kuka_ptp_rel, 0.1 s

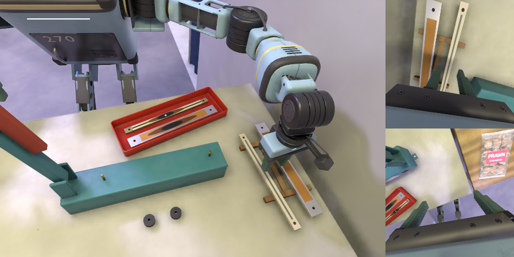R joints 148 31 -92 102 -65 96 -108, 464 -115 243, 0 0 -100, 0 -100 0, 110. L joints 125 57 -90 54 89 -94 13, 583 565 93, -1 1 -100, 27 -96 -2, 37. Torso joints 338. Base. Camera 874 311 636, -60 8 -79, 8 100 4

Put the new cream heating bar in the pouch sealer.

R: PTP_REL {A1 -0.19, A2 0.08, A3 -0.10, A4 0.14, A5 -0.12, A6 -0.16, A7 0.00}
L: PTP_REL {A1 -0.70, A2 0.12, A3 -2.06, A4 0.37, A5 1.22, A6 2.29, A7 0.28}
SET_torso({t1 1.5})
